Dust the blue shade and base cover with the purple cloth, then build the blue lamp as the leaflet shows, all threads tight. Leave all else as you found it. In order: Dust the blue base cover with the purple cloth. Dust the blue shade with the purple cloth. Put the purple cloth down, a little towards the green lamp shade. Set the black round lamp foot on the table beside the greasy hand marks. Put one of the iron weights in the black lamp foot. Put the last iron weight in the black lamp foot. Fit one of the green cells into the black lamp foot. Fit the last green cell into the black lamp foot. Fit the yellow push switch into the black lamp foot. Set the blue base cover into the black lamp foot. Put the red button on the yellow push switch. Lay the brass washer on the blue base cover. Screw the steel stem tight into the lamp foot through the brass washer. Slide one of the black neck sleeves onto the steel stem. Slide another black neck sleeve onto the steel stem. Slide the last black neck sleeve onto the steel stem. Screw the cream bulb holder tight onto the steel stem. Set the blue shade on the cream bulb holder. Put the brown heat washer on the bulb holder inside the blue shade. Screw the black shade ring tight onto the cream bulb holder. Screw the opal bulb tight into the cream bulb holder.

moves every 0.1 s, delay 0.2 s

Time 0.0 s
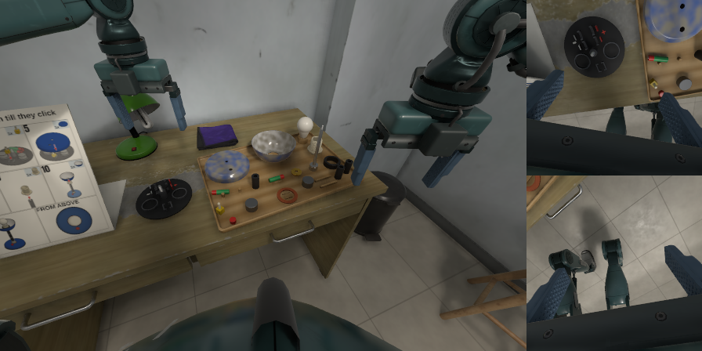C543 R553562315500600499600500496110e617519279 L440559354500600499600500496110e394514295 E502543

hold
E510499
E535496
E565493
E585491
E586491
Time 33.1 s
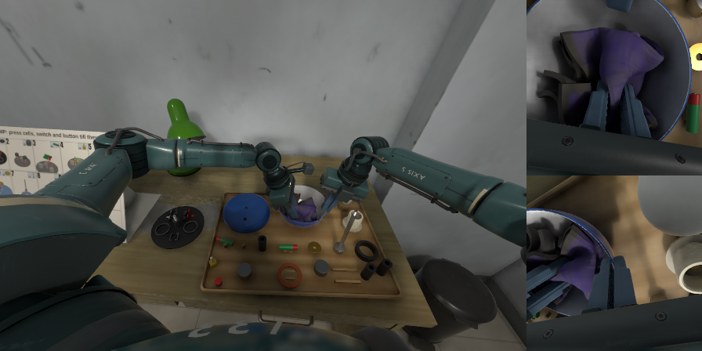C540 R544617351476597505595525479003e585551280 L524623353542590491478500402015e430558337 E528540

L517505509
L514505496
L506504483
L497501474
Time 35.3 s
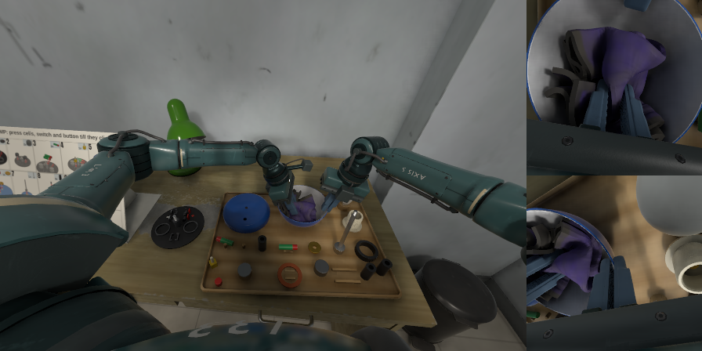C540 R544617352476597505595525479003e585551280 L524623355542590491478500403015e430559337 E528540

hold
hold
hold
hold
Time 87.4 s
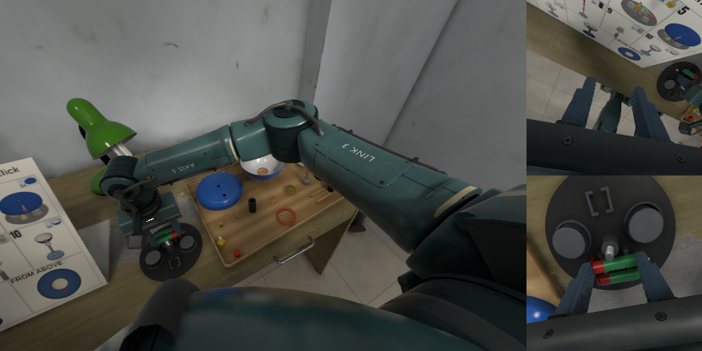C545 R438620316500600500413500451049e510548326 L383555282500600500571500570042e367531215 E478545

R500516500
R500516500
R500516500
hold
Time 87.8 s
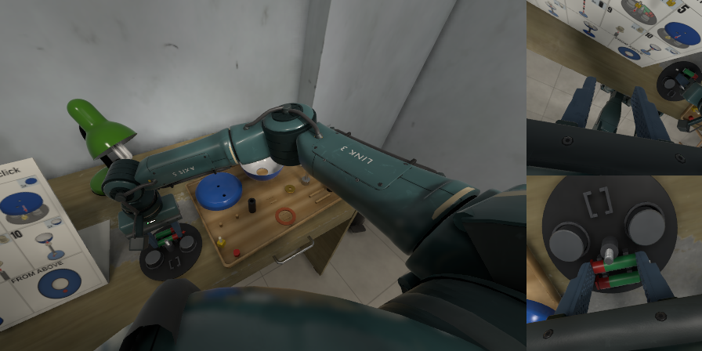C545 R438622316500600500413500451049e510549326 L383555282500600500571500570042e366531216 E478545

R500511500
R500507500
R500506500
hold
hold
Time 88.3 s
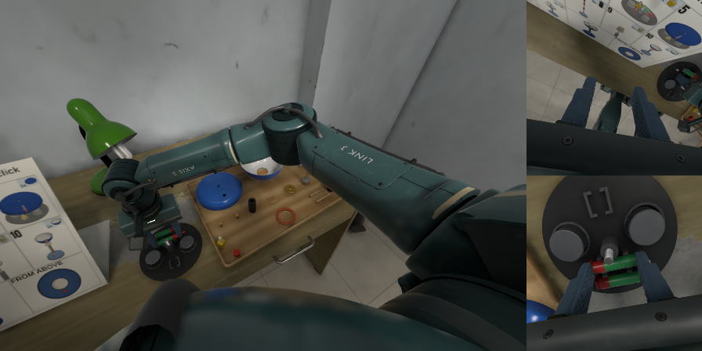C545 R438622316500600500413500451049e510549326 L383555282500600500571500570042e366531215 E478545

hold
R500502500
R501498500
hold
R500497500500500500500
hold
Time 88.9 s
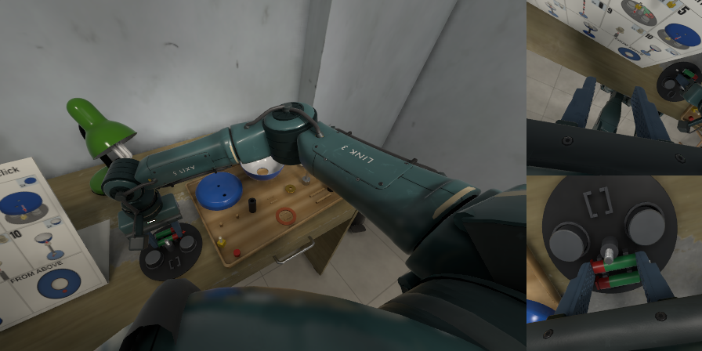C545 R438622316500600500413500451049e511549326 L383555282500600500571500570042e367531215 E478545

R500498500
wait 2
R500499500
R500501500500500500510
R500501500500500500509
hold
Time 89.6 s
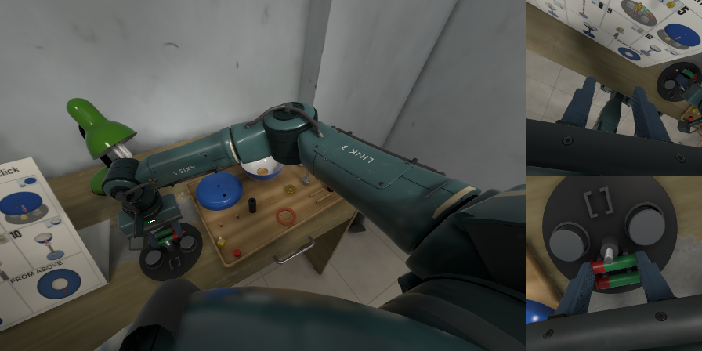C545 R438622316500600500412500452049e511549326 L383555282500600500571500570042e367531215 E478545

hold
R500500500
R500496500
R500493500
hold
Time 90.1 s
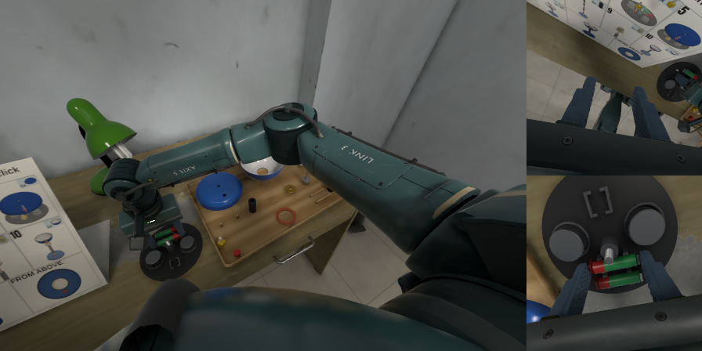C545 R438622316500600500412500452058e510549326 L383555282500600500571500570042e367531215 E478545

R500499500500500500478
hold
hold
hold
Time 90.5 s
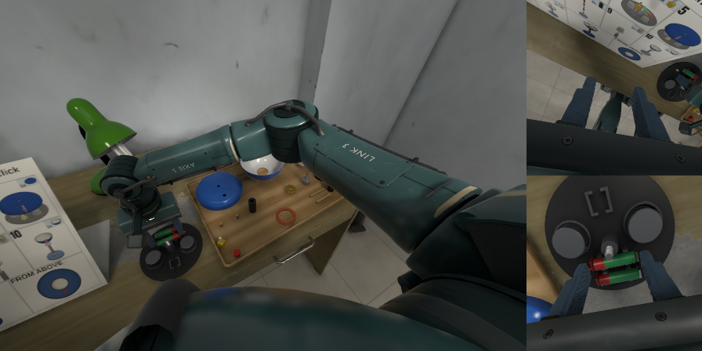C545 R438620316500600500413500452057e511548326 L383555282500600500571500570042e367531215 E478545

hold
hold
hold
R500506500
R500511500
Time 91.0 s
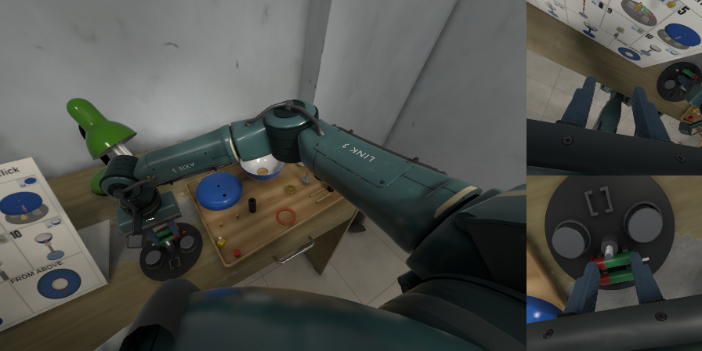C545 R438620316500600500413500452036e511548326 L383555282500600500571500570042e367531215 E478545

R501508500
hold
R501506499
R501501499
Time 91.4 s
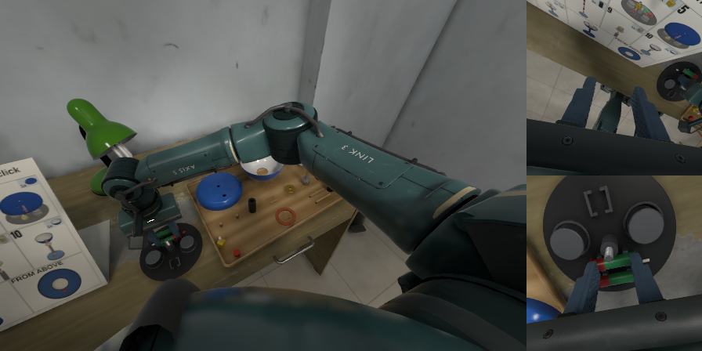C545 R438621316499600500412500452036e510549326 L383555282500600500571500570042e366531216 E478545

R501488499
R501473499499498500488
R507469500498487501500
R515475500496474502500
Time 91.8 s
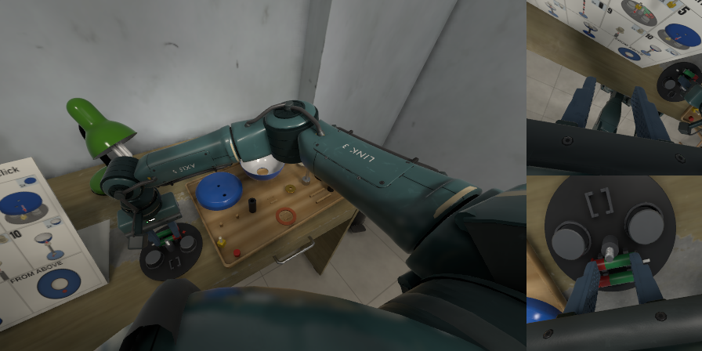C545 R439619316500600500413500451036e511547326 L383555282500600500571500570042e367531215 E478545

R520485499495464504500
R523494499495457506500
R524498499495455507500
R524498499495455508500
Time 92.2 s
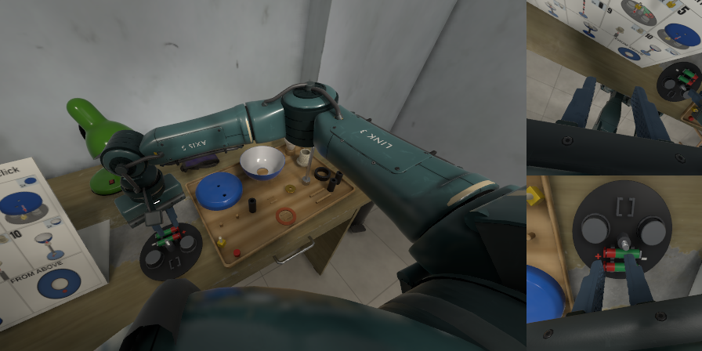C545 R444609316497600495435494424024e519543331 L383555282500600500571500570042e367531215 E478545

R524498498496455509500
R524498498497456510500
R524497499497456512500
R524497499498455513500
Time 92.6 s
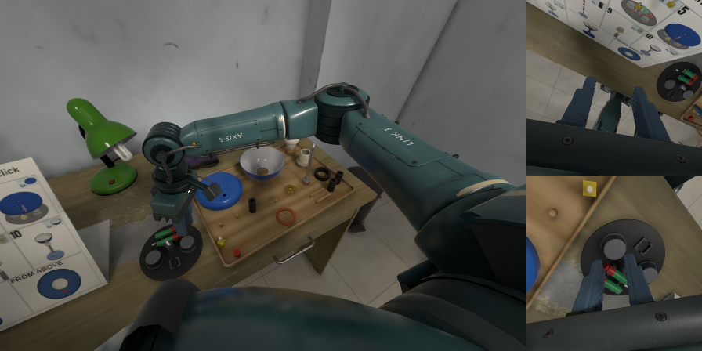C545 R455607315492598484499484401024e533545335 L383555282500600500571500570042e367531215 E478545

R524498499499456514500e529506501
R524498499499457515500e530505500
R520498499499464513500
R515498499500473511500
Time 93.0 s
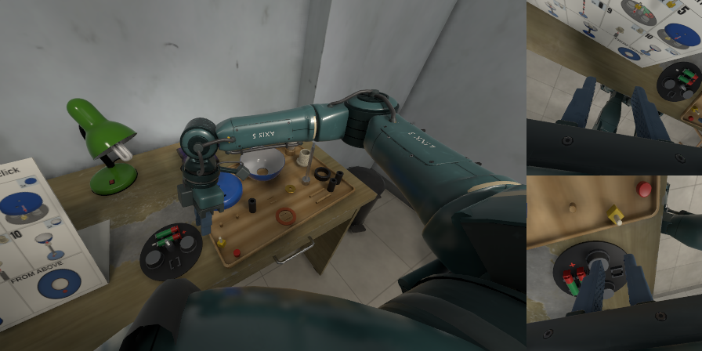C545 R466607315486595473564488424024e547549337 L383556282500600500571500570042e367531215 E478545

R508498499500485506500
hold
hold
R500512500500499500500
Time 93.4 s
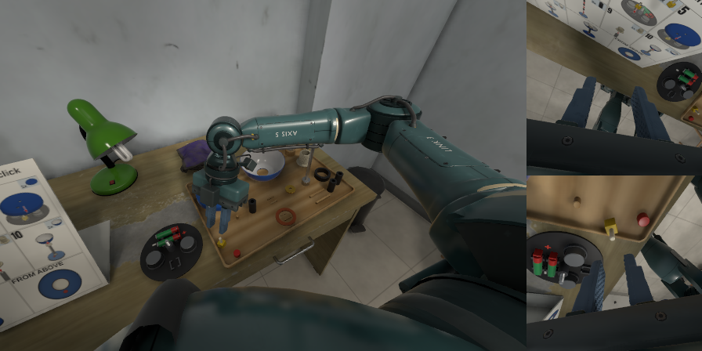C545 R472606314483593467590500456024e556551336 L383556282500600500571500570042e366531215 E478545

R501523500
R500526501
R500525501500500499500
R500522500
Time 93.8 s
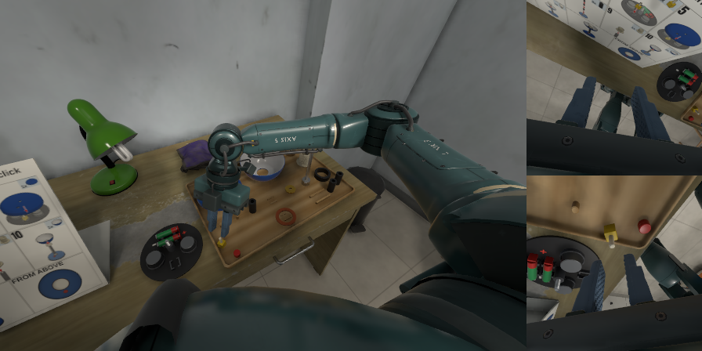C545 R473611314484593466591500458024e556554336 L383556282500600500571500570042e366531215 E478545

R500517500
R500514500
R500510500
R500506500
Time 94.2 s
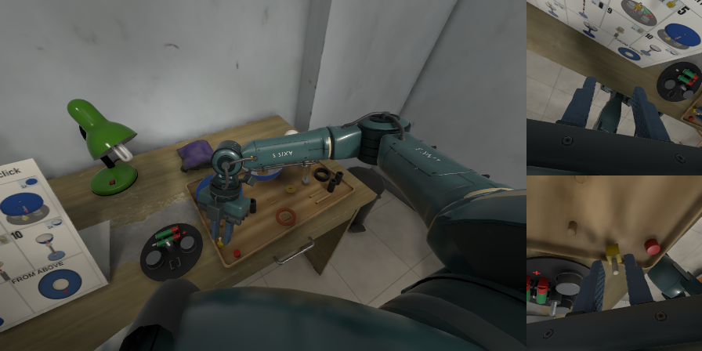C545 R473620314485593466591499458024e555558335 L383556282500600500571500570042e367531215 E478545

hold
R500500500
R500499500500500500476
hold
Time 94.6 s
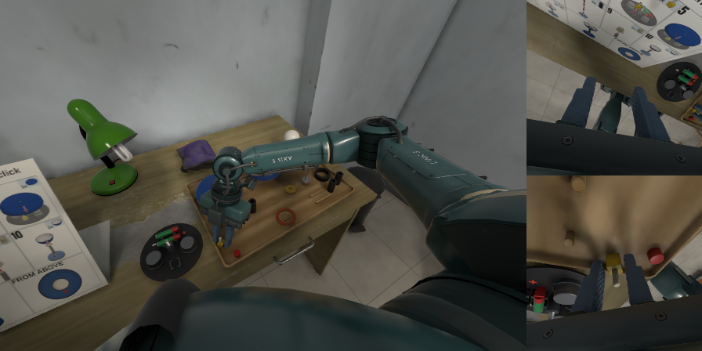C545 R473624314485593466591500458024e555560335 L383556282500600500571500570042e366531215 E478545

hold
hold
hold
hold
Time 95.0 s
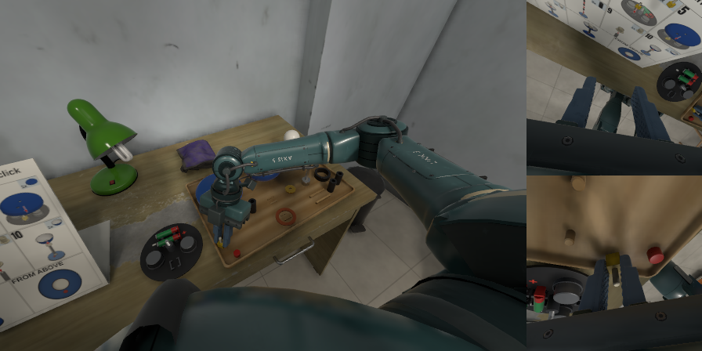C545 R473623314485593466591500458015e555560335 L383556282500600500571500570042e366531215 E478545

R500487500
R497476499500502500500
R480478491501513500500
R463484482501525499500
R453487478501531500500
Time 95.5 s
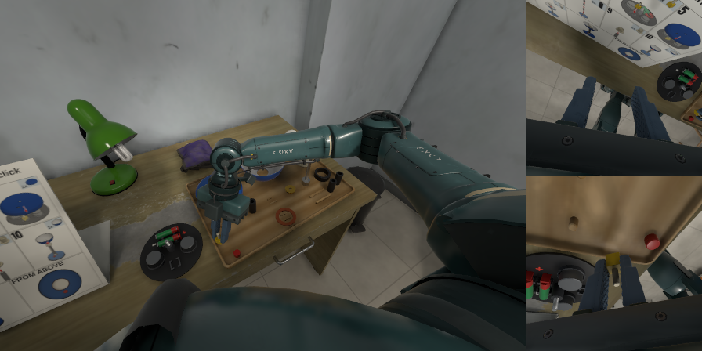C545 R471617314483593467589500454015e555557335 L383556282500600500571500570042e366531215 E478545

R452490477500533501500
R461496481499527501500e469498497
R473503488499519502500e479500497
R486509495499510501500
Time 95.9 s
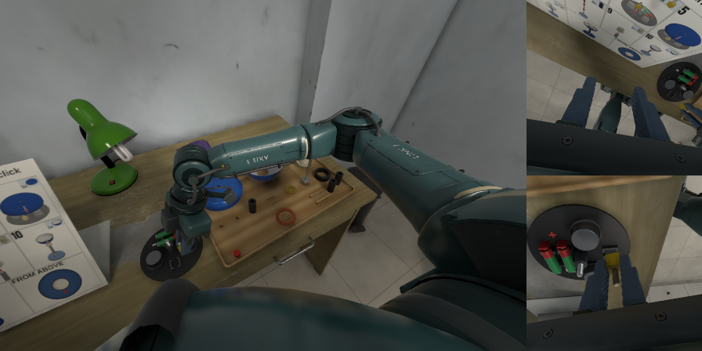C545 R451612304471593478560500420015e541556335 L383556282500600500571500570042e367531215 E478545

R497512499
R500508500
hold
hold
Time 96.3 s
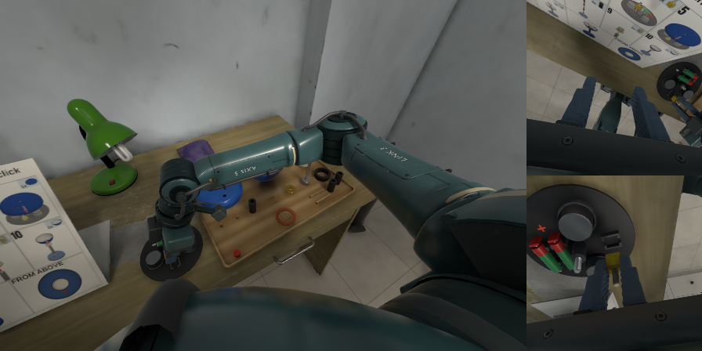C545 R446615302468593481549499413015e535557334 L383556282500600500571500570042e366531215 E478545

R501507500
R501514500500501500500
R501514500
R500510500
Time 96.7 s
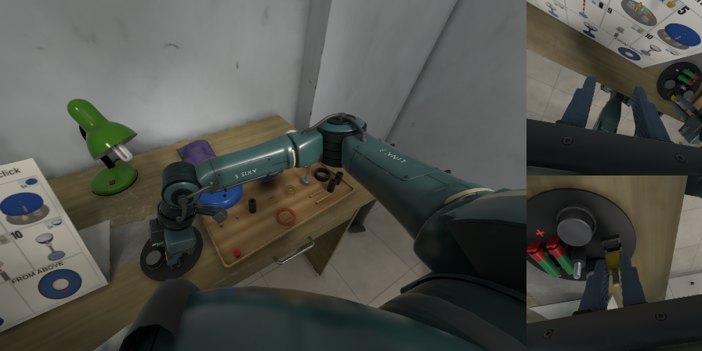C545 R446618302468593481549499413015e535558334 L383556282500600500571500570042e366531215 E478545

R500508500
R500506500
R500503500
R500501500
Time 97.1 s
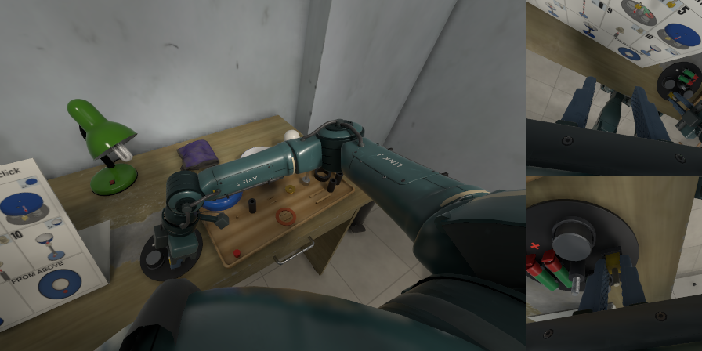C545 R446622302468593481548499413015e535561333 L383556282500600500571500570042e366531215 E478545

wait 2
R500505500
R500510500
R501515500
R501518501
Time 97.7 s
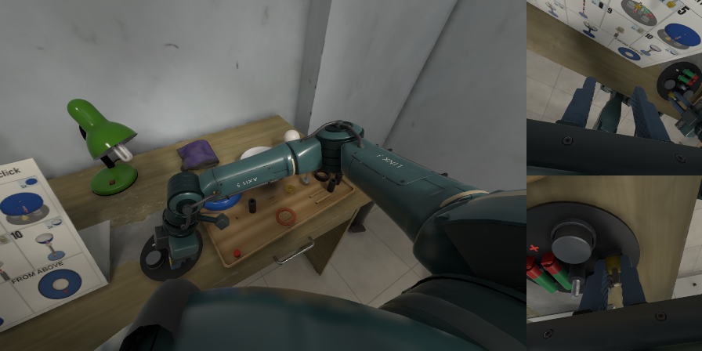C545 R446623302467593481549499413015e535561333 L383556282500600500571500570042e366531215 E478545

R500518500
R501517500
R501512500
R501508500
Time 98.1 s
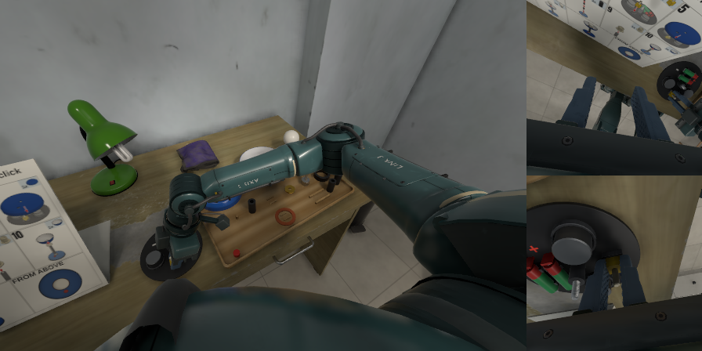C545 R446623302466592481549500413015e535562333 L383556282500600500571500570042e366532216 E478545

R501507500
hold
hold
hold
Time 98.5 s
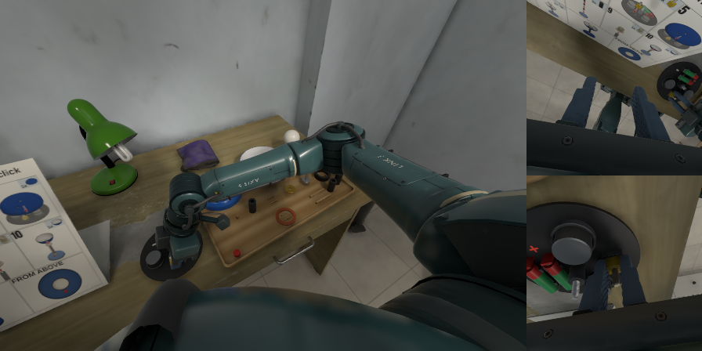C545 R446623302466592481549500413015e536562333 L383555282500600500571500570042e366531215 E478545

R501503501
R502500501
R502499501
hold
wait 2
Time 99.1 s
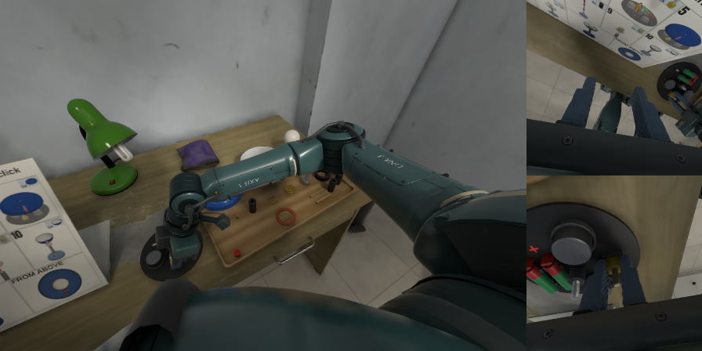C545 R447623302467592481549500413015e536562333 L383556282500600500571500570042e367531215 E478545

hold
R501503500
R501506500
R501507500
R501506500
R501504500
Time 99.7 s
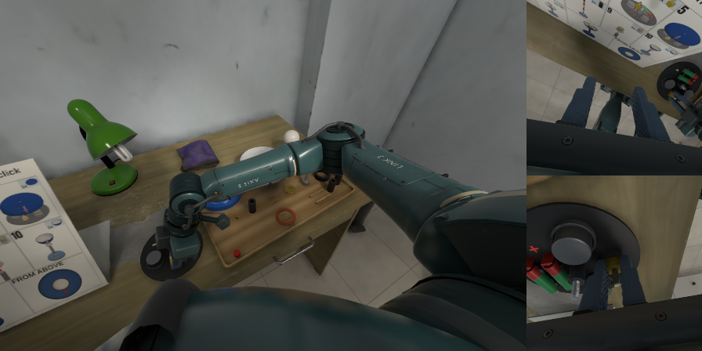C545 R446623302466592481549500413015e536562333 L383556282500600500571500570042e366531215 E478545

R501502500500500499511
R501501500
hold
hold
L501501501500501500522
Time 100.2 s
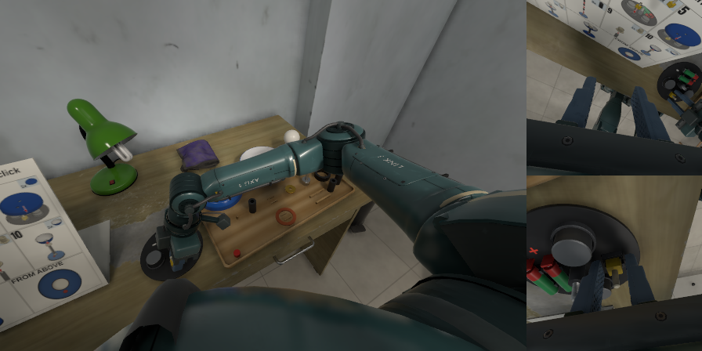C545 R447623302467593481549499413026e536562333 L383556282500600500571500570042e366531215 E478545

L506505505500504501500
L513510511500507502500
L522516519500512504500
R500497500 L530522526500517506500
R500484500 L535527530500519507500
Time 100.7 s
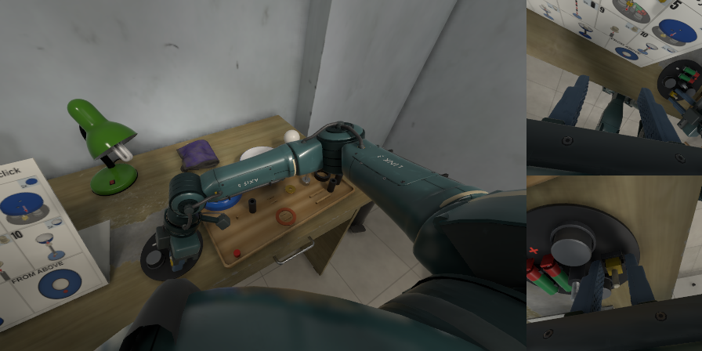C545 R447623302467593481549499413026e536562333 L386558284498600500575501566061e366531218 E478545

R501472504500503500538 L537528531499520507500
R504472522498514498500 L537528532499521507500e510500544
R507479541494527497500 L538528532499521507500e515500547
R510487554492536497500 L538528533498521507500e519503549
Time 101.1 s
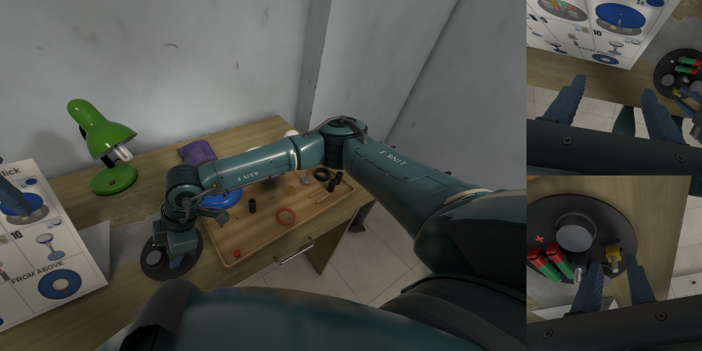C545 R447617303467593482547499412031e536558334 L400569297488599501590510542064e368532234 E478545

R511495559492540497500 L538528533497521507500
R511498561491540498500 L537528532497521507500
R511498561491540499500 L538528532497520508500
R511498560491540500500 L538528532496520508500
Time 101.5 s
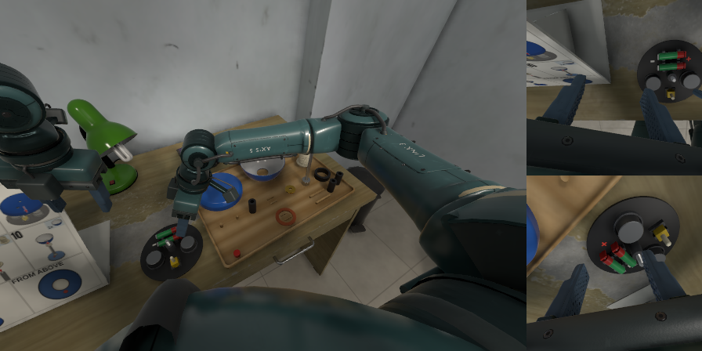C545 R451611325464593489498488401064e545555336 L417582311478598503597521510064e377533256 E478545

R511497561490540501500 L537528532495520508500
R511497561490540503500 L537528532495520508500e544506537
R510497558490539504500e501497501 L537528532494520507500
R509498548491532503500 L534525530494518507500
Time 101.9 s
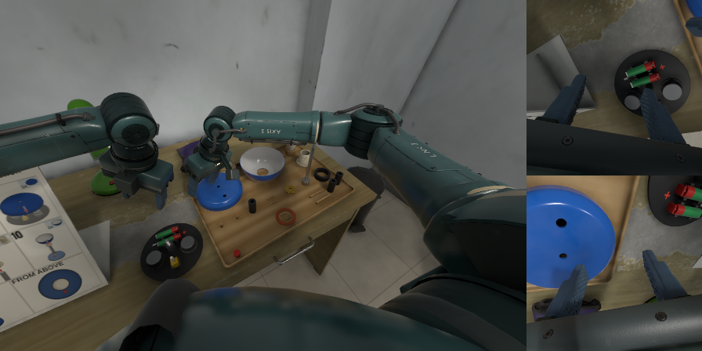C545 R456610352461592498441474423064e550555336 L434595326468595505592532478064e393538276 E478545

R506498538494524503500 L530522526495516507500
R503499523496516502500 L520515518497511504500
R502499513498509501500 L511508510498506502500
R501499506500504500500 L506505506499503501500
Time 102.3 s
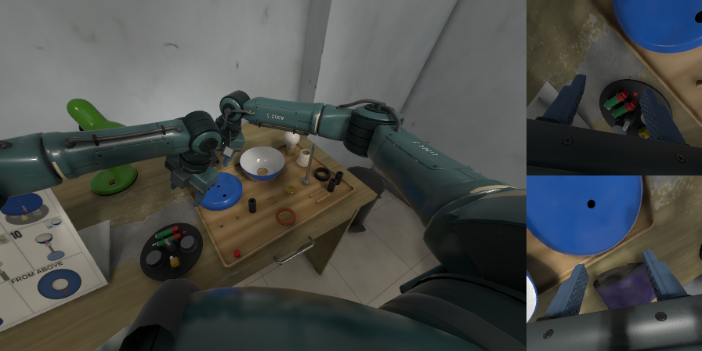C545 R460609374458591506414463465064e549554336 L450606338459591507578539450064e414541289 E478545

L506505506499503501500
R500500500500500500500
hold
hold
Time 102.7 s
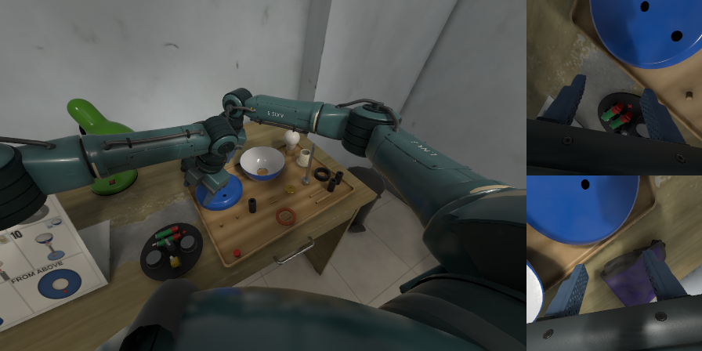C545 R460608378458590508412461473064e549554336 L454609342457590507573539443064e421543291 E478545

hold
R499513500500499501500 L500512500501500500500
R499525500 L499523501
R499526500 L499524501
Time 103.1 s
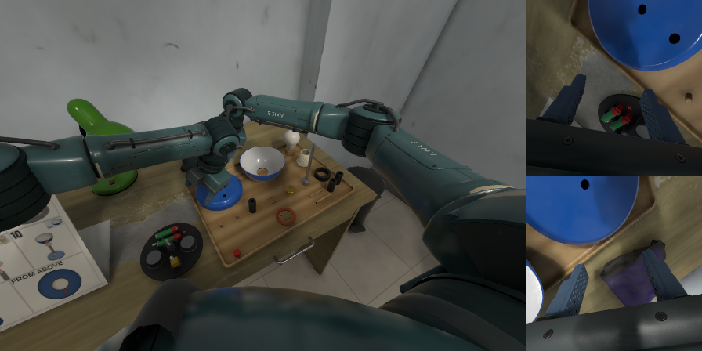C545 R460608378458590508412461473064e549554336 L454609342457590507572539443064e421544291 E478545

R500520500 L499519501
R500515499 L500514500
R500510499 L501510501
R499505499
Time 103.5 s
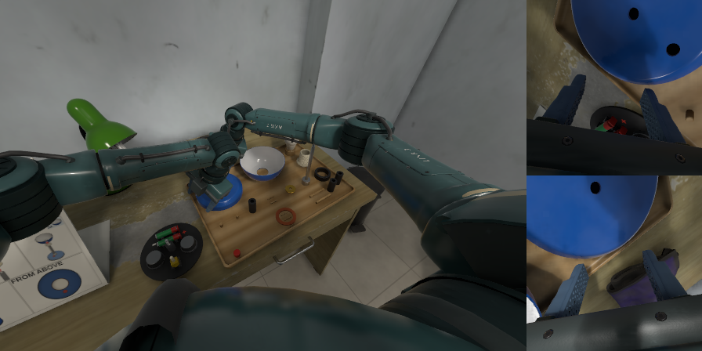C545 R460618378457590508412460473064e547559335 L454618343457590508572540444064e422549291 E478545

hold
hold
hold
R500500499 L500500501
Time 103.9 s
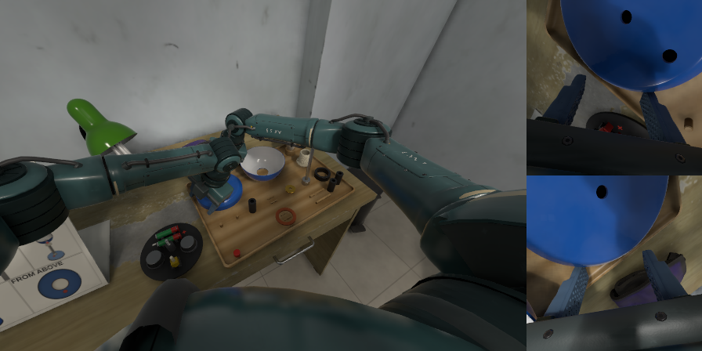C545 R460621377457590508412461472064e547560335 L454621343457590508572539443064e423551291 E478545

R500500497 L500500503
R499500496 L500500504
R498500495 L501500504
L501500504
R498500494 L501500505
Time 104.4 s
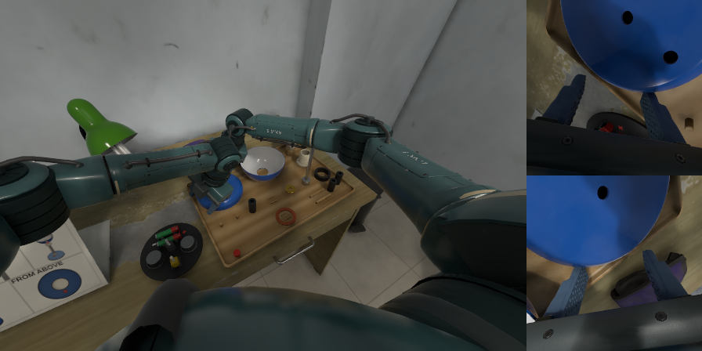C545 R460621377457590509412461472064e547560335 L454621343457590507572539443064e423551291 E478545

hold
R497501494498500501500
L501500505503499500500
hold
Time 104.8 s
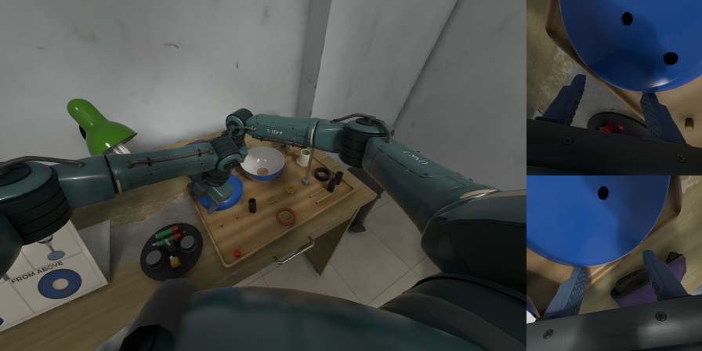C545 R461621377457590510412461472064e548560335 L454621343457590506572539442064e424551292 E478545

hold
R497496494 L501495504
R498490494 L501489504
R498483494 L501481504
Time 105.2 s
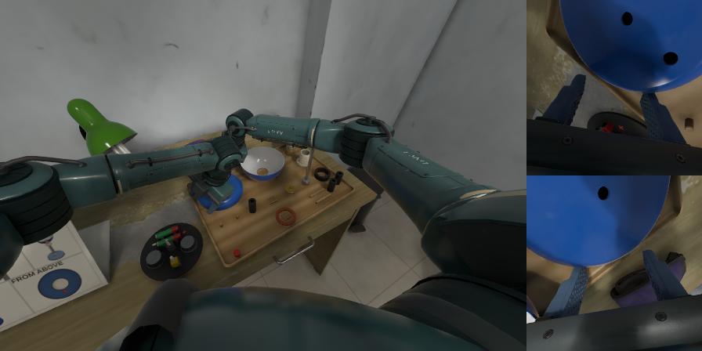C545 R460621377457590510412461472064e548560335 L454621343457590506572539442064e424551292 E478545

R497479493 L500477503
R494476488 L497474498
R491476481 L494474491
R487483473498501500500 L490482483502500499500
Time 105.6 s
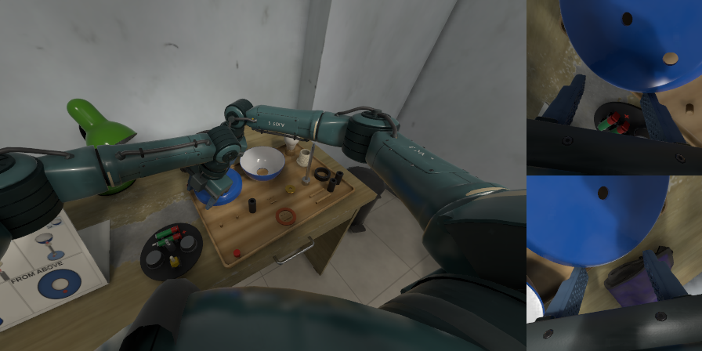C545 R460613376457590510412461472064e549557336 L454613343456590507572539442064e422547291 E478545

R484494467 L487492477e472491489
R482499464497501501500 L485496475502500500500e474492489
R482499464497501501500 L485497474503500500500
R482500463498501500500 L485498474503500499500
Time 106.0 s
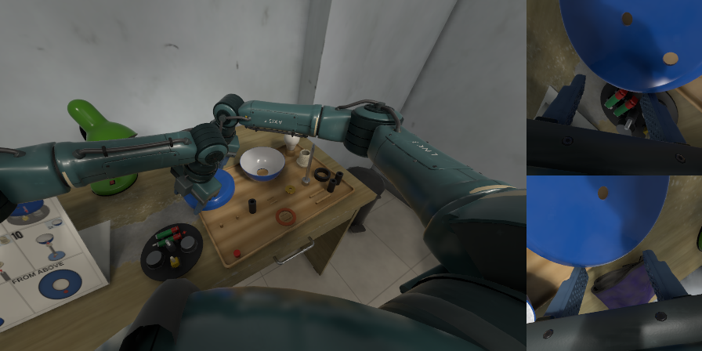C545 R455608367457590510412461472064e550554336 L449608333457590507571539442064e413544288 E478545

R482499464498501500500 L485498474502500499500
R483499463498501501500 L485497474502500500500
R483499463498501501500 L485497474502500500500
R483499463497501500500 L485497474
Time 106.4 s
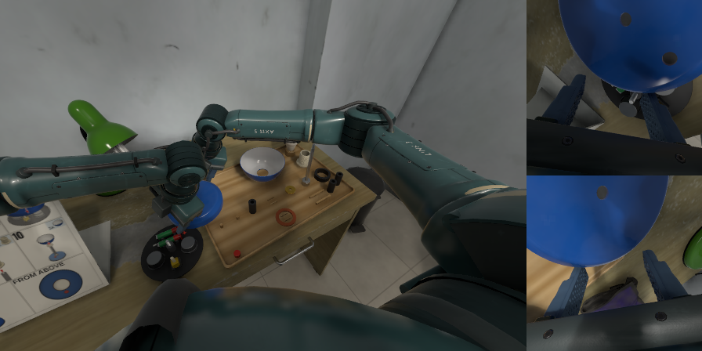C545 R449608353457590511412461474064e546554336 L442608320457590508570539441064e401543282 E478545

R482499463497501500500 L485498474502500499500
R483499464498501501500 L485498474
R484500465498501501500 L485498475503500500500e480495482
R486502469 L488499480
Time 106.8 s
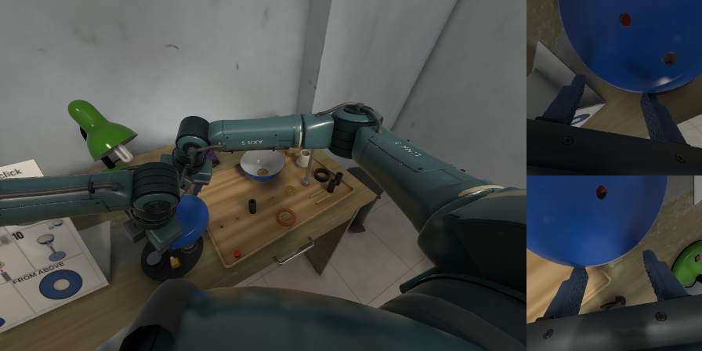C545 R442607340458590511411461475064e541554336 L435608306457590508570539440064e392542275 E478545

R489503476498501500500 L492501487502500499500
R493502484 L496501495
L499499501
L501498504
